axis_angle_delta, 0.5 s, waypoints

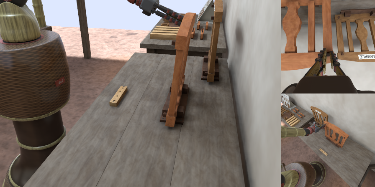R 671 277 323, 89 15 -43, -16 99 0, 12. Base. Camera 942 -796 553, -35 81 -47, 92 39 -2

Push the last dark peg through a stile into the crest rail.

position: -2.0 -0.3 -0.4; rotation: 0.17 -0.99 0.01 5.0; gripper: 0.0
base: 0.0 0.0 0.0
